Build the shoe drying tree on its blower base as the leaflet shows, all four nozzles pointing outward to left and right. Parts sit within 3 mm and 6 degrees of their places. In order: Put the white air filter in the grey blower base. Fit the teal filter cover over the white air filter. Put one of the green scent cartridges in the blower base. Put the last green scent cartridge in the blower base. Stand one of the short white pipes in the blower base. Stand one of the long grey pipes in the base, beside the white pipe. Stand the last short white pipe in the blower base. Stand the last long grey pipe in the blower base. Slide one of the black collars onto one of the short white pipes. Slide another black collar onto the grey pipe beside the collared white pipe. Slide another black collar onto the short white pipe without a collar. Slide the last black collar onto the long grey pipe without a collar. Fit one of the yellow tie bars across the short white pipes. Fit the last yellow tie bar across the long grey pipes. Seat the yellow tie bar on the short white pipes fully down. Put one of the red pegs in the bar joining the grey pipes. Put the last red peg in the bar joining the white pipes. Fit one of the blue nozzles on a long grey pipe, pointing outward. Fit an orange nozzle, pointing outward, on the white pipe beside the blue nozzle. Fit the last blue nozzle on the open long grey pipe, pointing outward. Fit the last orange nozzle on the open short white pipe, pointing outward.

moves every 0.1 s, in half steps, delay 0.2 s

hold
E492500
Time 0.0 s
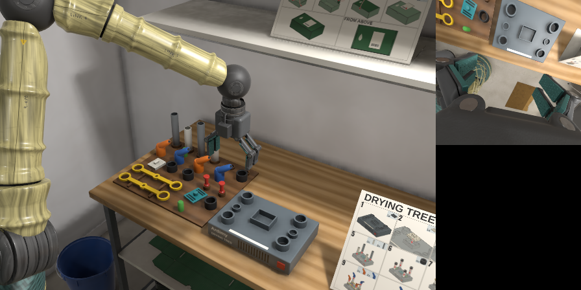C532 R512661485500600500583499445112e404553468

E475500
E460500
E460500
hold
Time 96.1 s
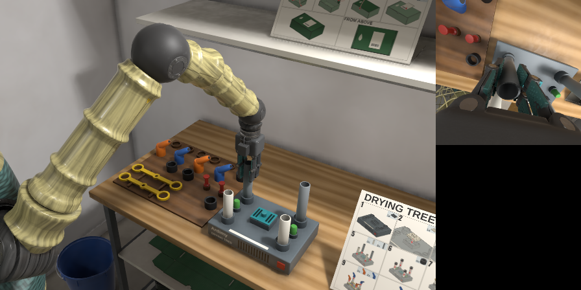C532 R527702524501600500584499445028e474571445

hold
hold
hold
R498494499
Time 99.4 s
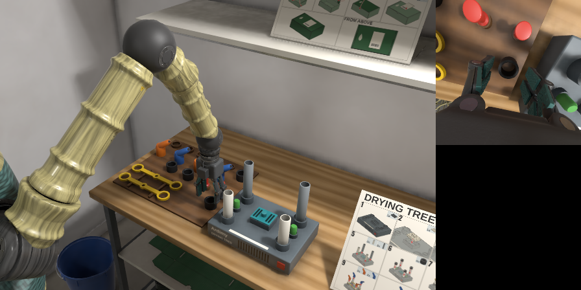C532 R495730531501600500584499445064e465575467

R499532502
R500538500
R498532499
R498520499
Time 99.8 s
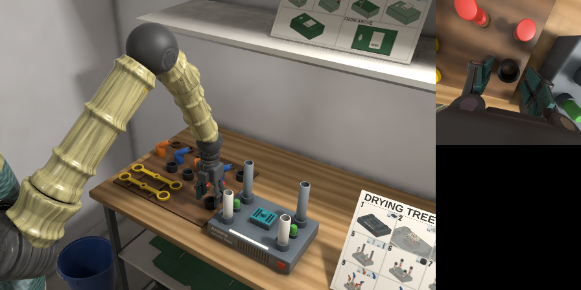C532 R495736531501600500584499445064e466579470

R500510500
hold
hold
hold
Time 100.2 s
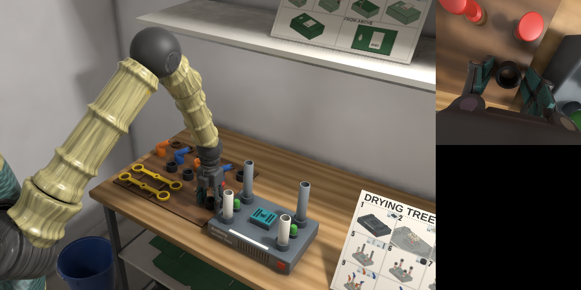C532 R495739531501600500584499445064e467581472

hold
R497498500500502500473
hold
hold
R500500500
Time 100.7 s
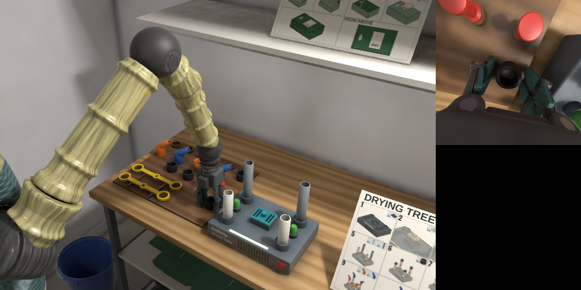C532 R495739531501600500583499445043e467580472

hold
R500500500500500500493
R500494500
R500484500500500500504
R500466500
R497444500
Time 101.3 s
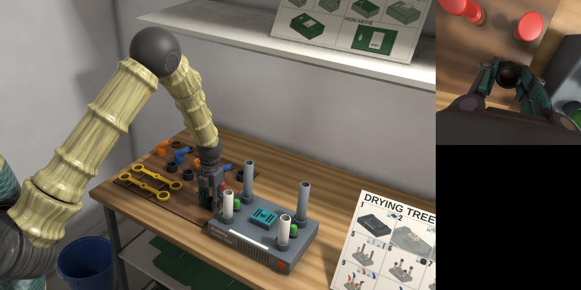C532 R495738531501600500583499445043e466580471

R498418499
R503396497
R512384486
R526382473
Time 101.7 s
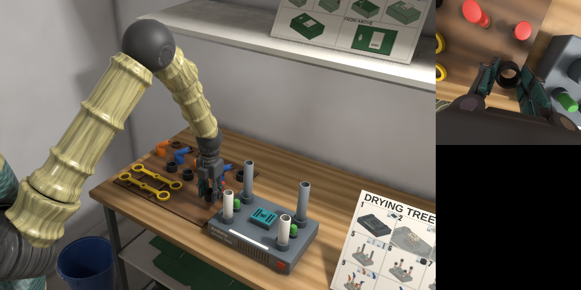C532 R495724531501600500583499445043e462570462

R541390456e498456405
R557402441
R567418429
R574432421
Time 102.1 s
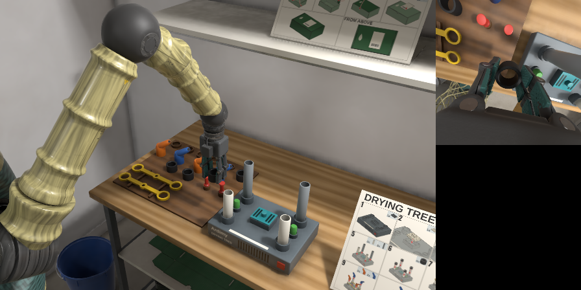C532 R501699524501600500583499445043e460560442

R580444414
R587456409498498499500
R588472407
R590484406e532512427
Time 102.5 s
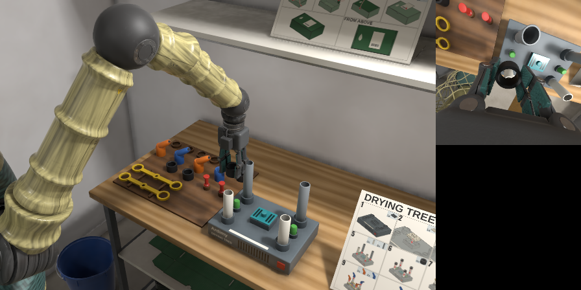C532 R518685506501600500583500445043e463558423

R588496404e535518429
R588506407e536522441
R579520415e535526454
R566534430
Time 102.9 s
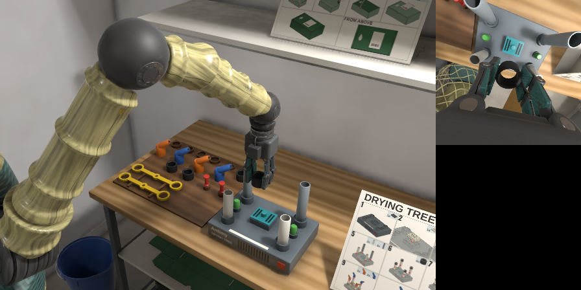C532 R537682486501600500584500445043e471561407

R549544450
R529548470
R513544485
R504530495
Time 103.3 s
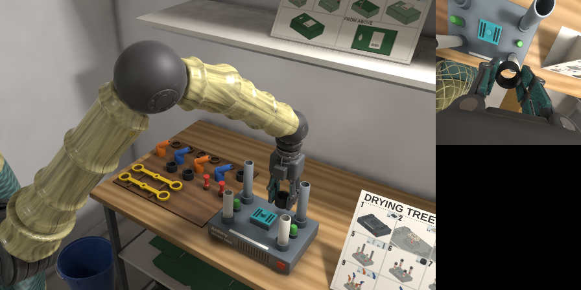C532 R550689472500600500584500445043e478567402

R498516499
hold
hold
hold
